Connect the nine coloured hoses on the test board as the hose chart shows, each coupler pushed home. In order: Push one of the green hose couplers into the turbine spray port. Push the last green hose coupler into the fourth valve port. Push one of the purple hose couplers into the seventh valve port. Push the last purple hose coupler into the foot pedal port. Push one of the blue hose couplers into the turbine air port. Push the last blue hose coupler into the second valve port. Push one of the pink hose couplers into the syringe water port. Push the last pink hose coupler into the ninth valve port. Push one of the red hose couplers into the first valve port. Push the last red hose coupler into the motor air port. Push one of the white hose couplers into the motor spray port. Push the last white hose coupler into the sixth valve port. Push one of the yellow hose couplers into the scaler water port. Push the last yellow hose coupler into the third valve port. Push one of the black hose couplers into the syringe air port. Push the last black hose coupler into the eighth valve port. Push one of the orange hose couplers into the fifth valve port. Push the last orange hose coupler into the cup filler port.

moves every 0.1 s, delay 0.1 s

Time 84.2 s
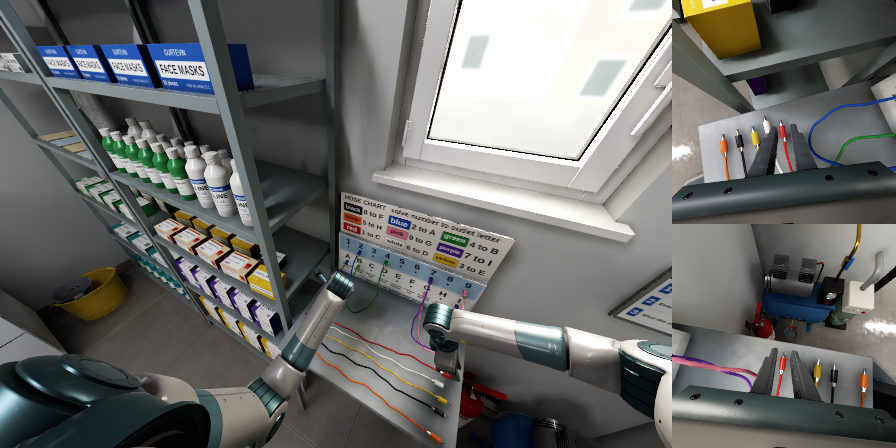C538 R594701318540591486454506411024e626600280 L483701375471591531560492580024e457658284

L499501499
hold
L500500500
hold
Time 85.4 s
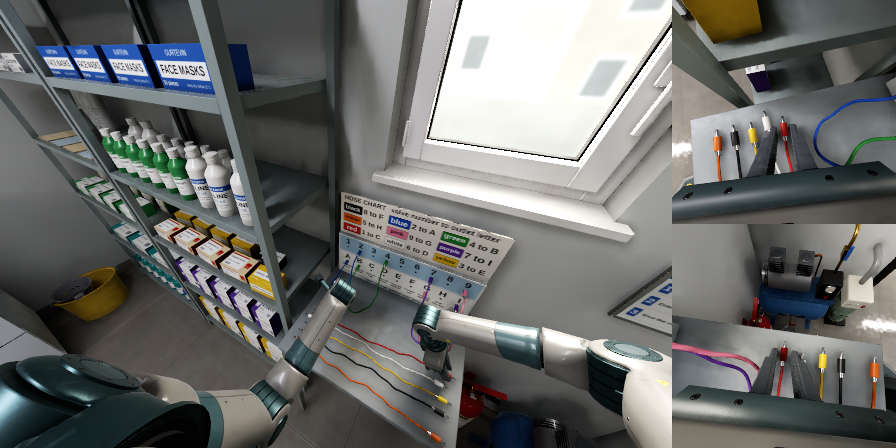C538 R589708320540590484453506412024e620605283 L483709374469591529557493582024e459659283

R499508500 L501508500
hold
R499502499501500500476 L500501499500500500476
hold
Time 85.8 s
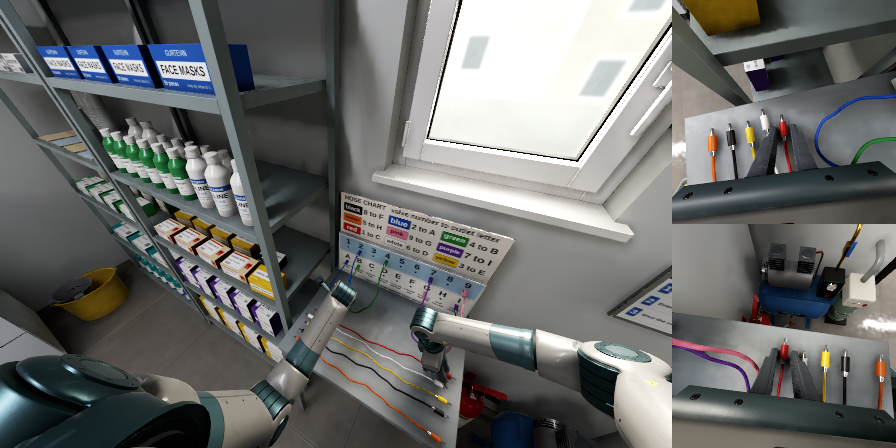C538 R589711321540590485453506412024e618607283 L484711374469590529557493582021e459659283

R500501500
hold
R500500500 L500500500
R500496499503500502500 L499496500500498497500
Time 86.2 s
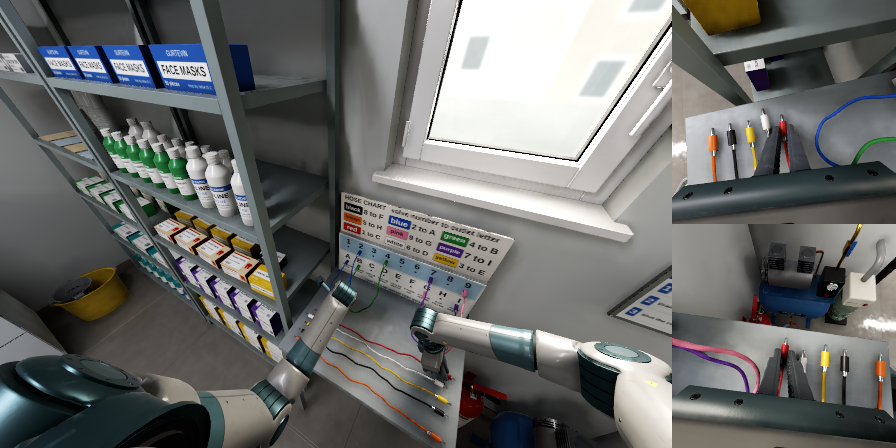C538 R589711321540590485453506412012e618608283 L484711374469590529557493582013e459659283

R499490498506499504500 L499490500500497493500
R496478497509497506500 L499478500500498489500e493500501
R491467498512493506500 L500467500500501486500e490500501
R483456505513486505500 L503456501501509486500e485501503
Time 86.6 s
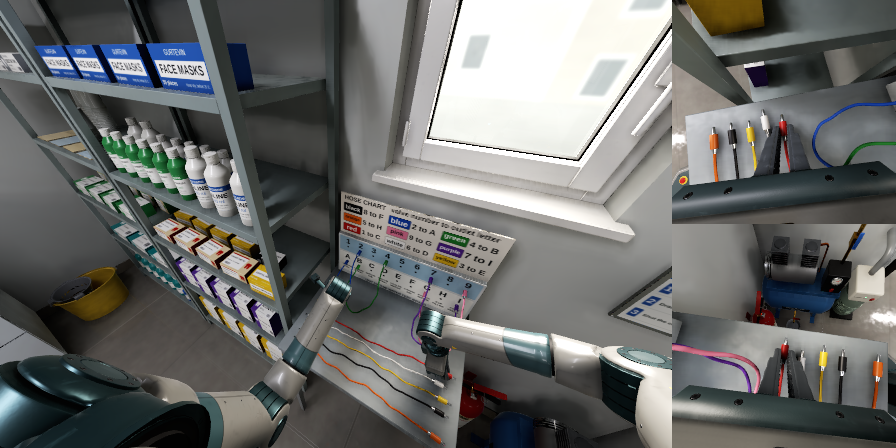C538 R588707320536593493454511412012e622605280 L484707374476593528555489583013e458659282

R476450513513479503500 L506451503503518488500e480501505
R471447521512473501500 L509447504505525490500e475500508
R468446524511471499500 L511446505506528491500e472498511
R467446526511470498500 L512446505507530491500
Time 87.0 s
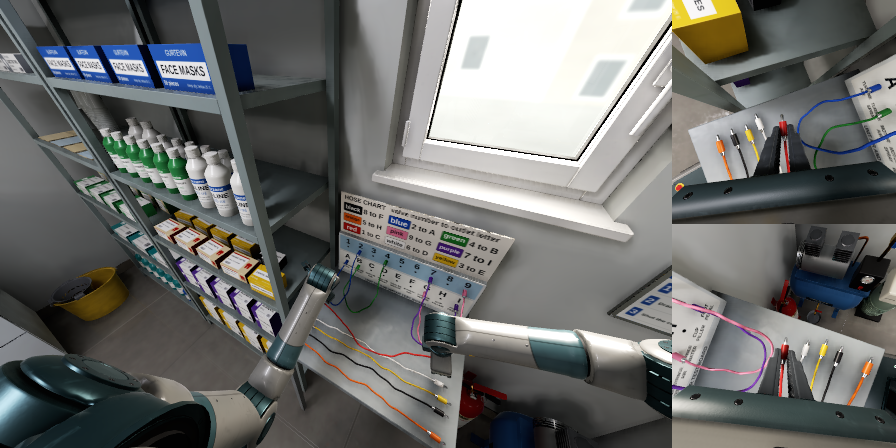C538 R580690325531594517478524405012e630596279 L486690376497594535569476569014e451659283

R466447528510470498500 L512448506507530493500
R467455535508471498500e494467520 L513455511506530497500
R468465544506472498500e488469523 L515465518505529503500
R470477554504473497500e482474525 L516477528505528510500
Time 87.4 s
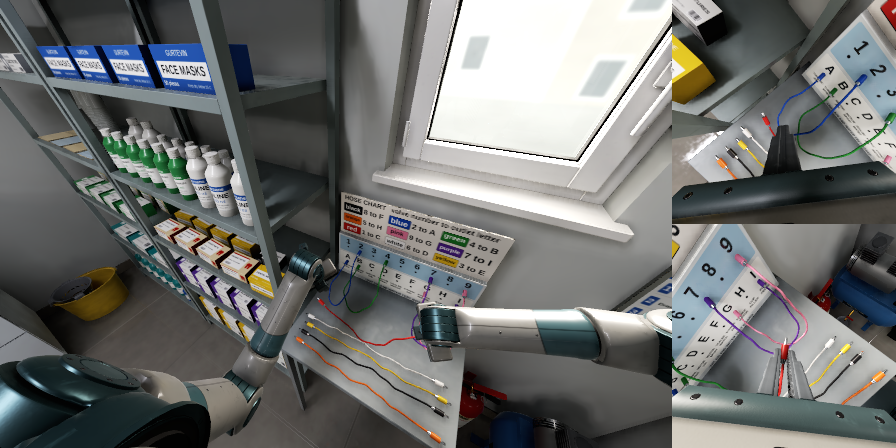C538 R568672337523590538514535408012e630585285 L491672379517590540587467537000e442657289

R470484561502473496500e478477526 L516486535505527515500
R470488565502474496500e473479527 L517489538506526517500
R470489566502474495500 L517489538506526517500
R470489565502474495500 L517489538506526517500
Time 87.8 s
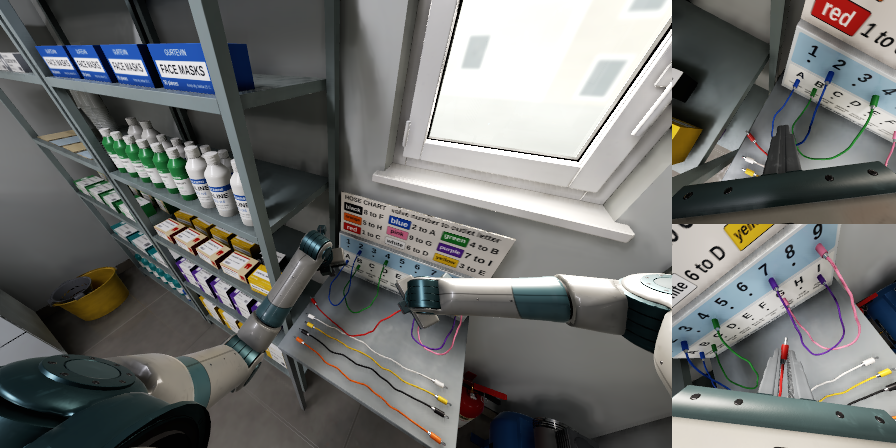C538 R557667358513588546545536418012e622576294 L497667391514591540598483504000e439650306

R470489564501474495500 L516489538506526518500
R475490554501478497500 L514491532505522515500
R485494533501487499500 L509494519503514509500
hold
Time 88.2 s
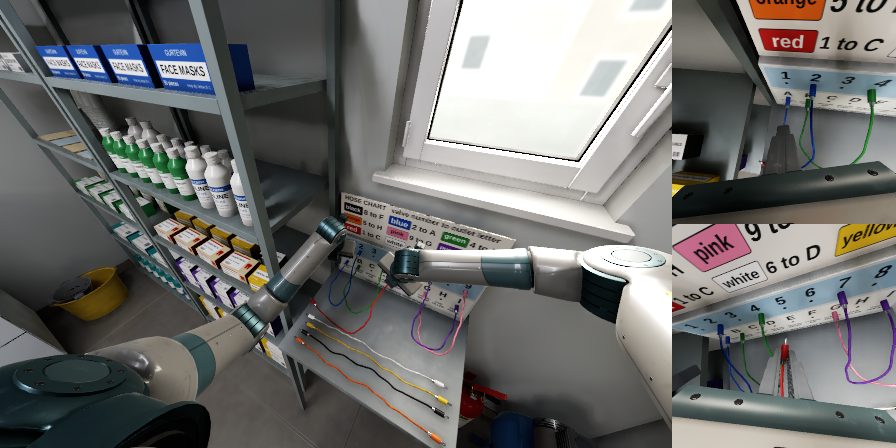C538 R548664379504587549568533435012e610570303 L503665404508590542597504474000e441640321

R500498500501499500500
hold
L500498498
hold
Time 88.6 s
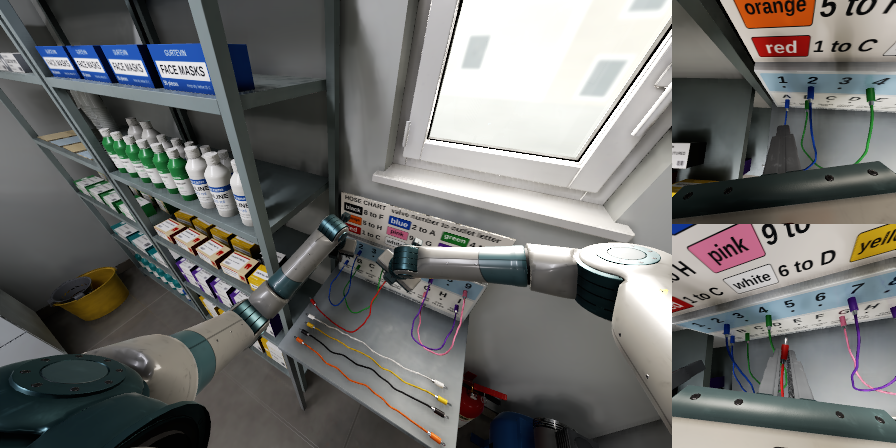C538 R547663381503587550570534437012e609570304 L503664405508590542596505471000e441638323

hold
R500499499 L498501496500497499500
L494503491500493497514
L486509481499486494510
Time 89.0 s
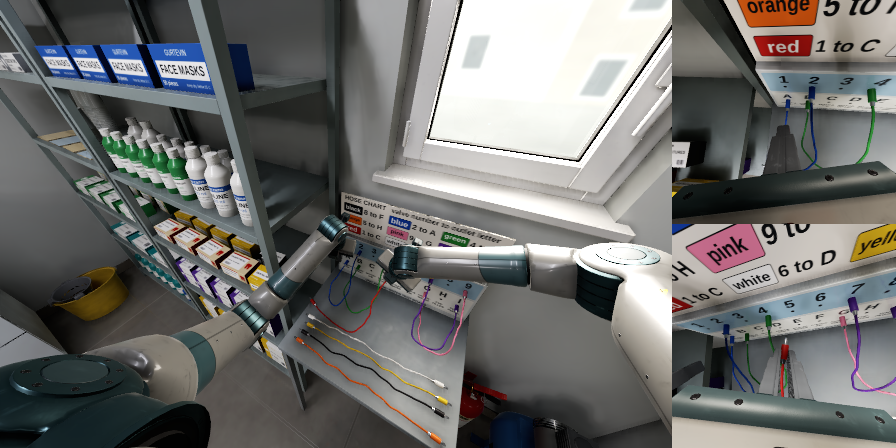C538 R547664381503587550570533437012e609570303 L502664404508590543596504473000e441638322

L478513474499480491515
L472518468499474488500
L469520465499471487506
L469524467499470489500
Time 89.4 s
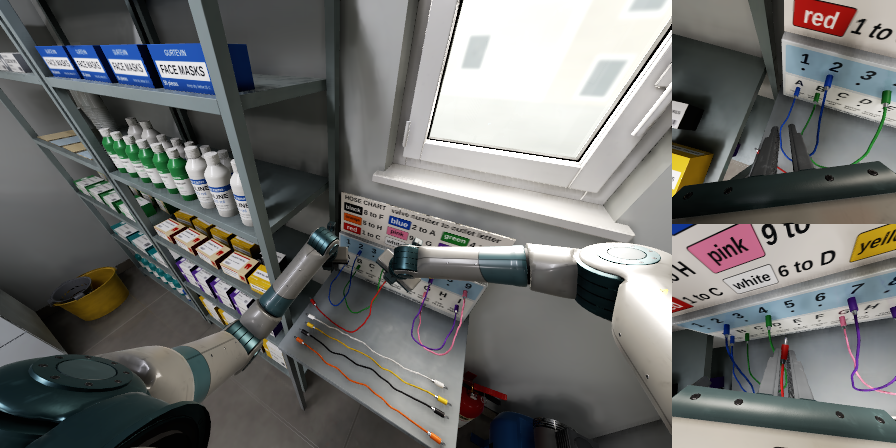C538 R547663381503587550570534437012e609570304 L495670395508590543600492498025e438645312

L470528471499470491500
L472537480498471497500
L472547489498471503500
L475552496497473507500
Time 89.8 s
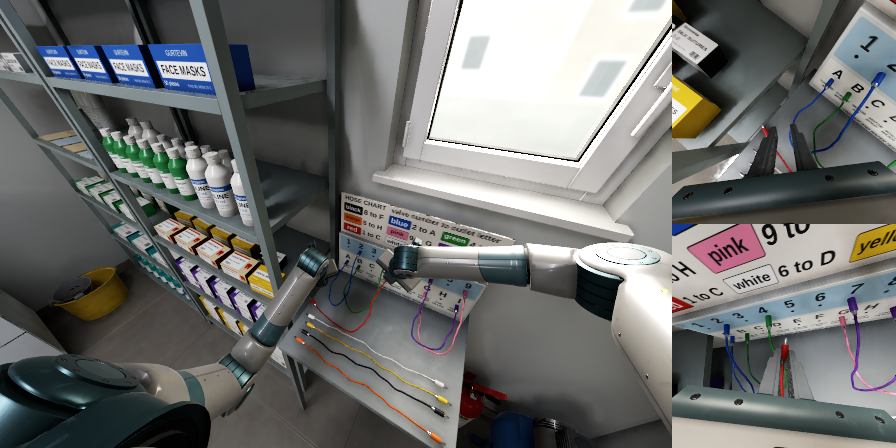C538 R547663381503587550570534437012e609570304 L484681387500590543592483534025e437654296

L477553499497475509500e520503494
L482543500498481508500
L489530499499487505500
L494516499499493503500
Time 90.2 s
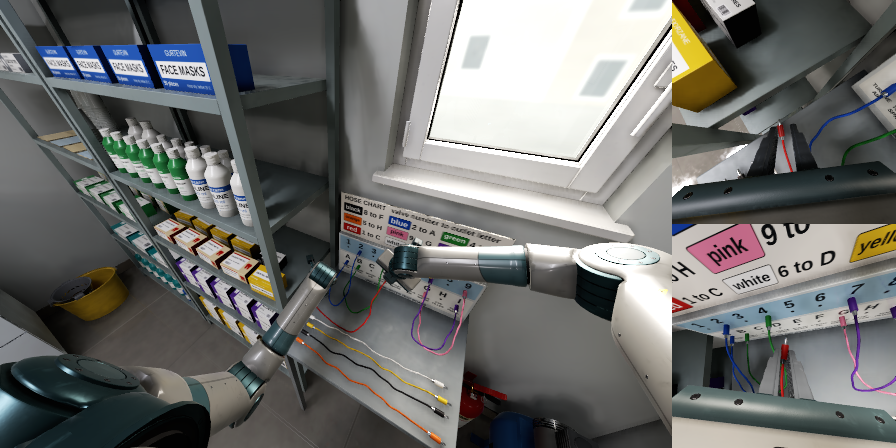C538 R547664381503587550570534437012e609570304 L476699386480591537580493559025e443656292

L498507499
L499502499
hold
hold
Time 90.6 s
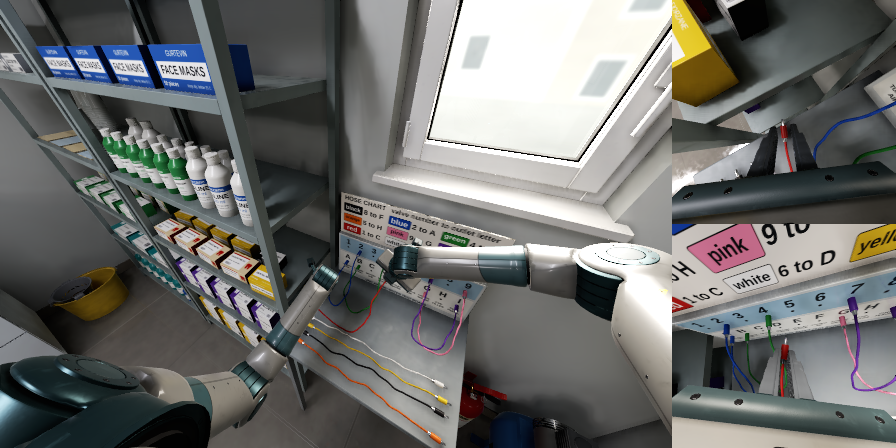C538 R547664381503587550570534437012e609570304 L475702386477591536578495563025e445656292

L500499499
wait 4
L501499499
hold
hold
hold
L500505497500501500500
L500512496
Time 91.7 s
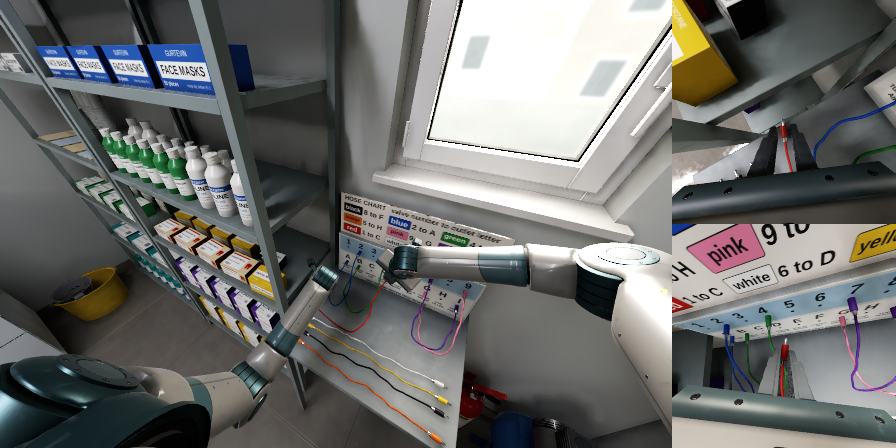C538 R547664381503587550570534437012e609570304 L476702386477591536578495563025e445656292

L500520496500501500500
L501522498501501500500
L501518499
L501513500
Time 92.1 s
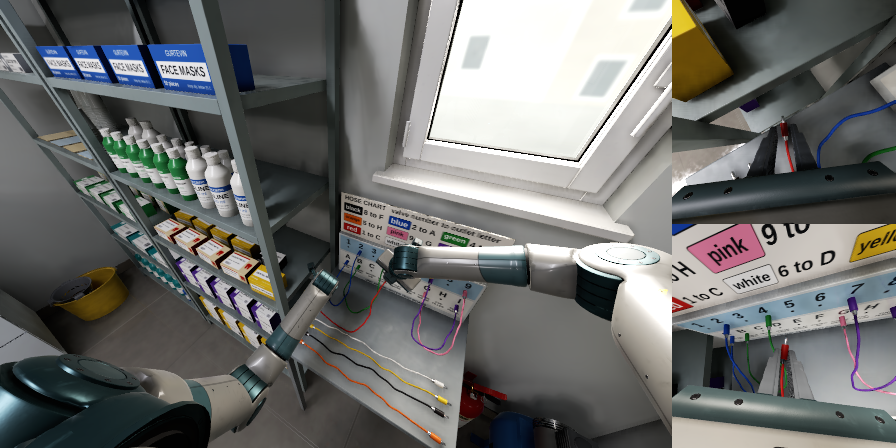C538 R547664381503587550570534437012e609570304 L476708386478591536578495562025e445657290

L501506500
hold
hold
L500501499
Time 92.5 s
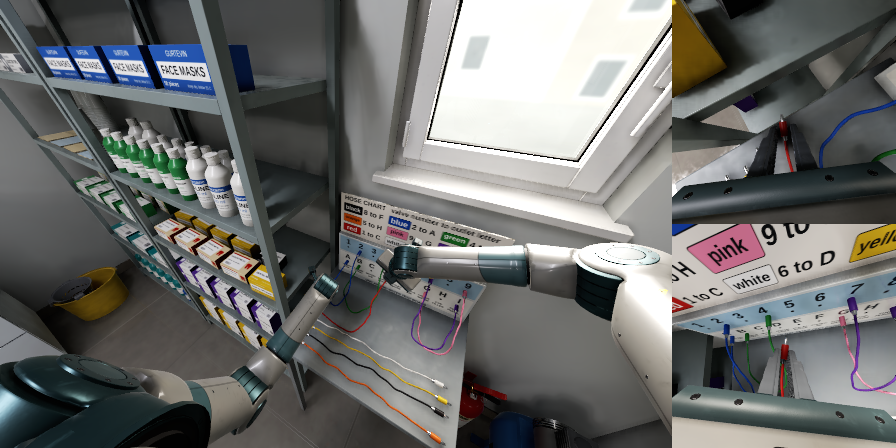C538 R547664381503587550570534437012e609570304 L476712386478590537579495562025e445657290

L500501499500500500476
hold
hold
hold
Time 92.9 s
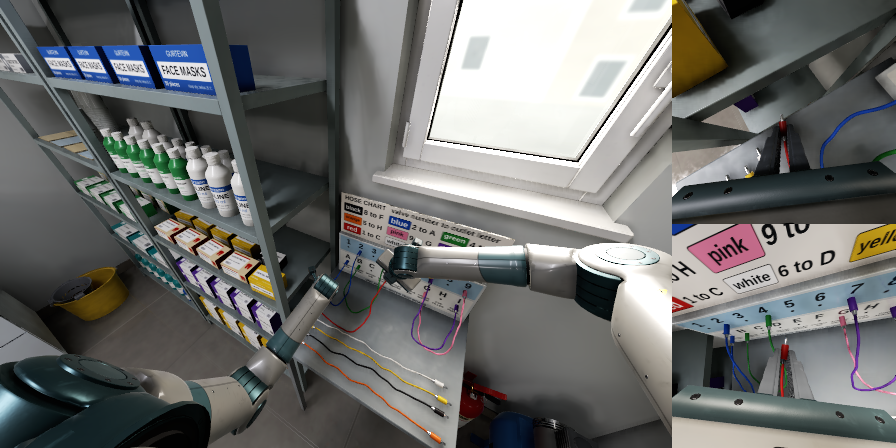C538 R547664381503587550570534437012e609570304 L476712386477590537579495562013e446657290

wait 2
L502495499
L504489497500501499500
L507475495501503500500
L510462492501506500500e496499503
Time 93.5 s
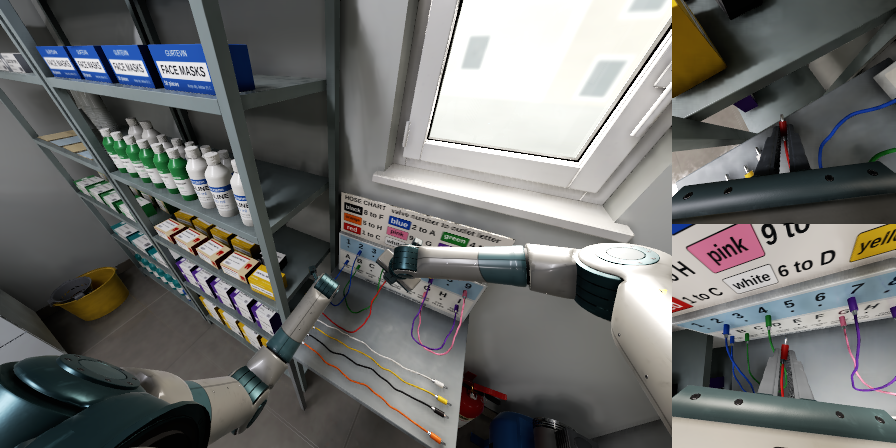C538 R547664381503587550570533437012e609570304 L477711386478590537579495561013e446657289

L517447489502511498500e494498505
L523437488502515497500e493497508
R499499499 L527432488501519496500e495495513
R499499501500499500500 L529433492501522497500e497492521
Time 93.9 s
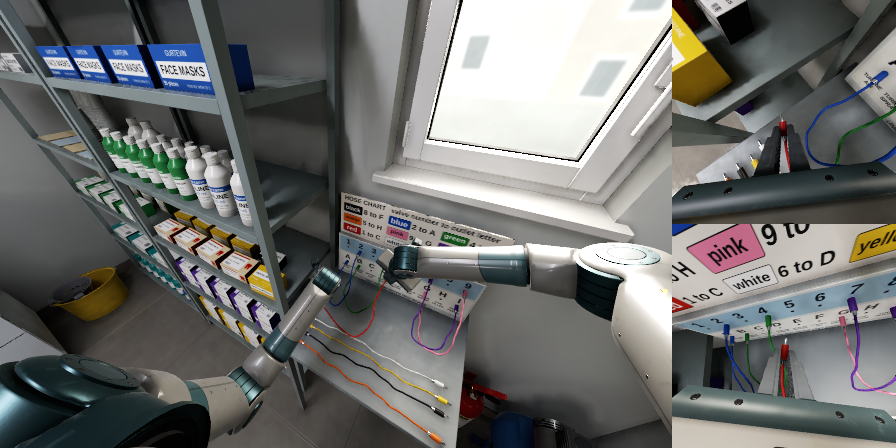C538 R547664381503587550570534437012e609570304 L482694383484590541585492552013e443657290

R497498506500497500500 L528444504501525500500
R495498510501495499500 L527457518501527504500
R493497514501494499500 L524471531500529508500
R492497517501493499500 L522478539501530511500
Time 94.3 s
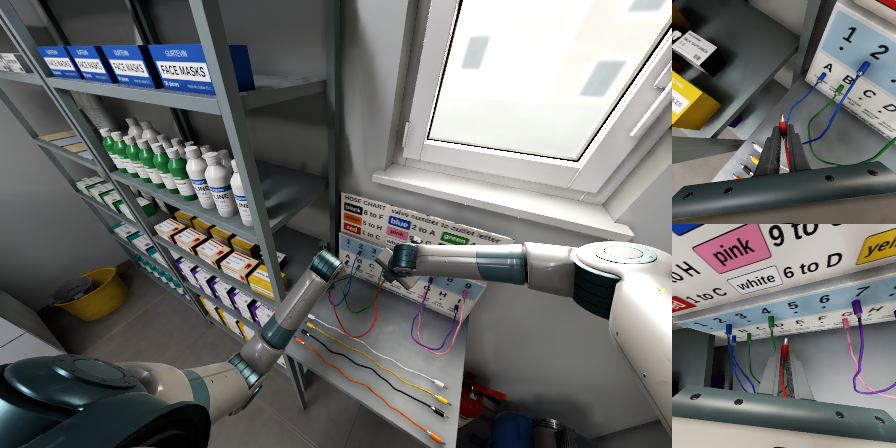C538 R546663383502587550572533439012e608569305 L492674384497589545597491525013e442654299

R492496518500493498500 L522482542501530512500
R491497518500492498500 L522483543502530512500
R491496518501492498500 L522483543502530512500
R492498518501493499500 L520484542502529512500
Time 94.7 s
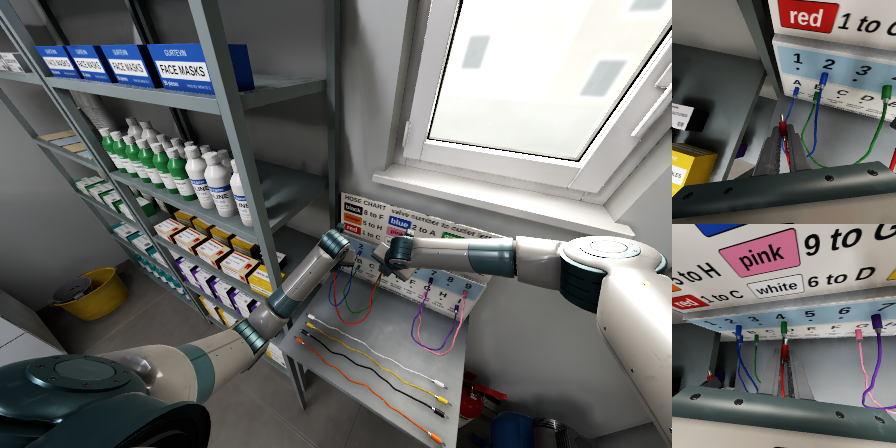C538 R543663389500587550578532446012e603568306 L500667398501589546599505488013e442644315

R491505517501494499500 L518488537501526510500
R490516516501495499500 L515493530501520508500
R488532514 L509501520501513505500
R487544513 L504507512
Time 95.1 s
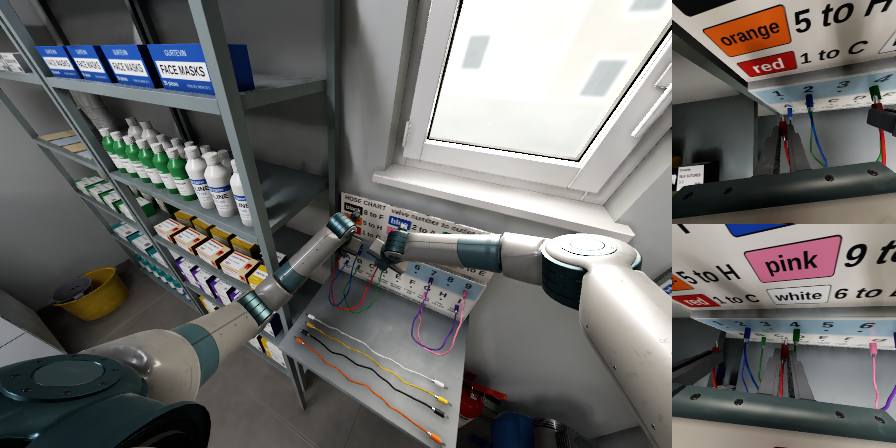C538 R540665396497586550582531453012e598570309 L506664412504589546589519457013e444634328

R486552511 L501512506
R487553511 L500513504
R489546510 L501511504
R492536508 L502508504
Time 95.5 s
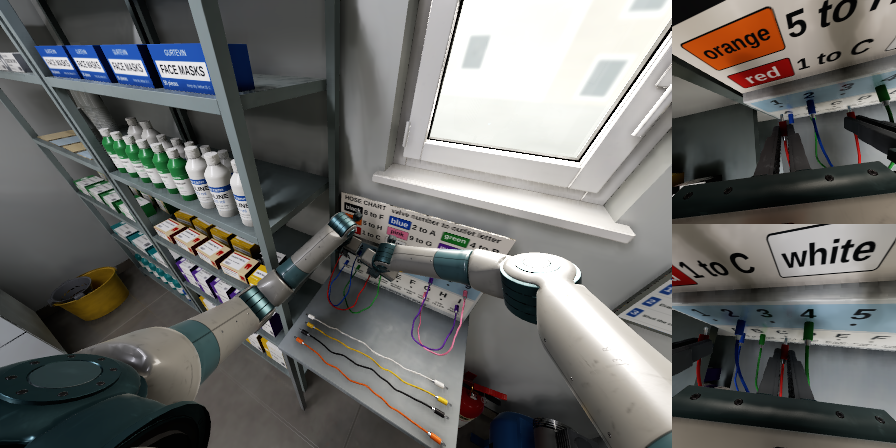C538 R535682401496586550583531454012e586583310 L507667416504589546586521453013e445632329

R497521506 L503504504
R501510505 L503501504
L503499503
R502500501 L502499502
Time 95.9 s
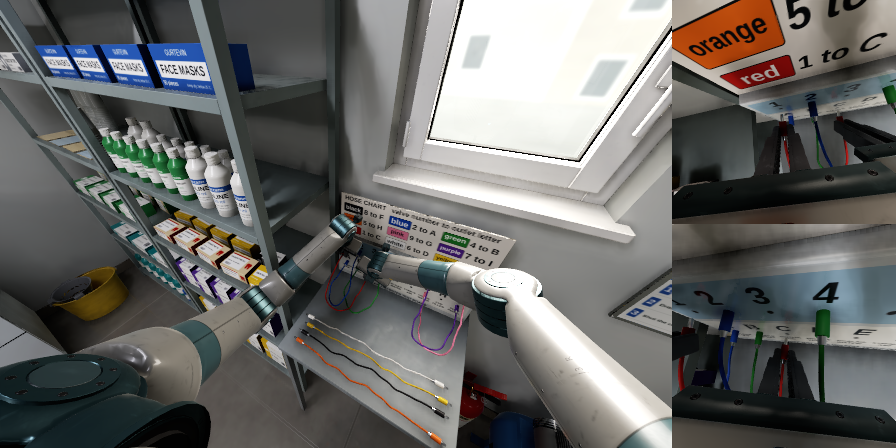C538 R533692405497586551583531454012e578592309 L508670418504589546586520453013e446632329

hold
hold
R500498498
hold
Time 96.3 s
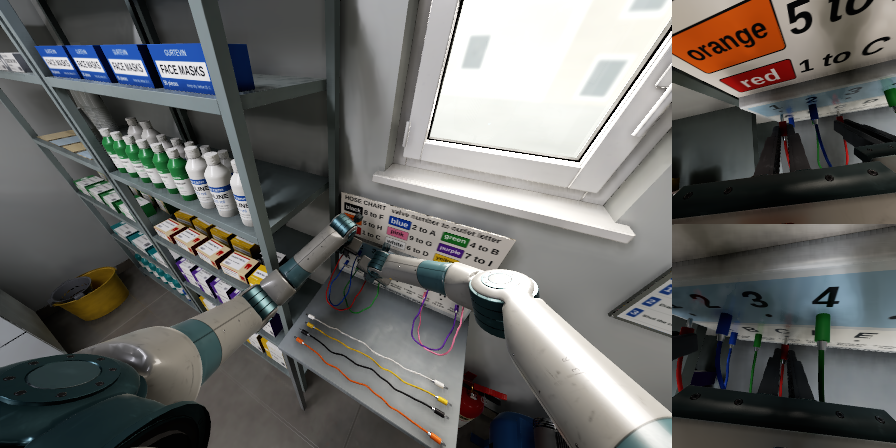C538 R533692405497586551583531454012e577592309 L508670419504588546586521453013e446632329

hold
hold
hold
R502498497
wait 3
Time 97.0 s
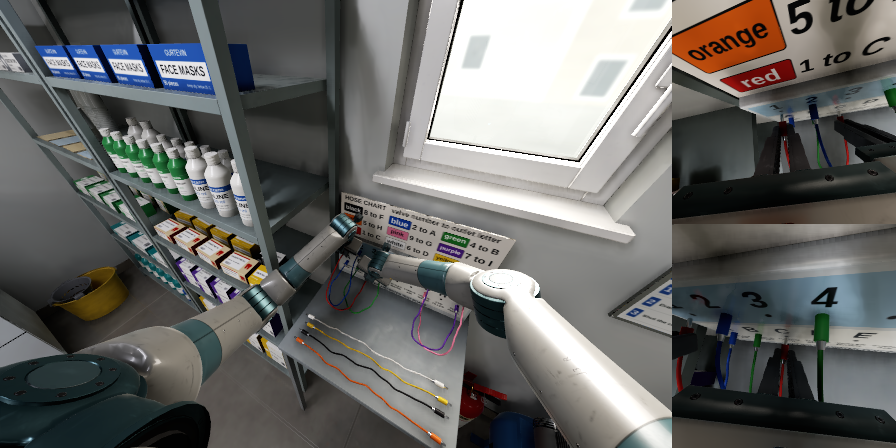C538 R534692405497586551583531454012e578592309 L508670419504588546586521453013e446632329

hold
R501498499 L501498499500501500500
R502498500499499500500 L502498501
R503498502 L503498503
R503498503 L504498504
